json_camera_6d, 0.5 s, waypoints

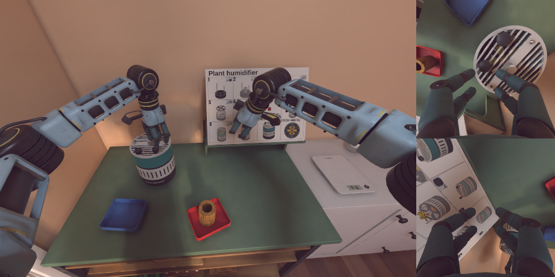R 109 -38 590, -20 41 89, -39 80 -45, 32, tips 19 -24 131, 19 24 131, -19 24 131, -19 -24 131. L -185 2 605, 0 78 63, -63 -48 61, 33, tips 18 25 131, 19 -25 131, -19 -25 131, -19 25 131. Base. Head 16 39. Camera 1426, 0 -78 -63
{"right": {"position": [0.109, -0.038, 0.590], "rotation": [0.900, 0.436, -0.002, -0.390, 0.802, -0.452], "gripper": 0.032, "thumb": [0.019, -0.024, 0.131], "index": [0.019, 0.024, 0.131], "middle": [-0.019, 0.024, 0.131], "ring": [-0.019, -0.024, 0.131]}, "left": {"position": [-0.185, 0.002, 0.605], "rotation": [-0.775, 0.396, -0.492, -0.631, -0.484, 0.606], "gripper": 0.033, "thumb": [0.018, 0.025, 0.131], "index": [0.019, -0.025, 0.131], "middle": [-0.019, -0.025, 0.131], "ring": [-0.019, 0.025, 0.131]}, "base": [0.000, 0.000, 0.000], "head": [0.281, 0.675]}

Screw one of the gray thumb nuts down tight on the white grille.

{"right": {"position": [0.109, -0.038, 0.590], "rotation": [0.900, 0.436, -0.002, -0.390, 0.802, -0.452], "gripper": 0.032, "thumb": [0.019, -0.024, 0.131], "index": [0.019, 0.024, 0.131], "middle": [-0.019, 0.023, 0.131], "ring": [-0.019, -0.023, 0.131]}, "left": {"position": [-0.185, 0.026, 0.624], "rotation": [-0.775, 0.400, -0.488, -0.631, -0.489, 0.602], "gripper": 0.033, "thumb": [0.018, 0.025, 0.131], "index": [0.019, -0.025, 0.131], "middle": [-0.019, -0.025, 0.131], "ring": [-0.019, 0.025, 0.131]}, "base": [0.000, 0.000, -0.001], "head": [0.281, 0.675]}
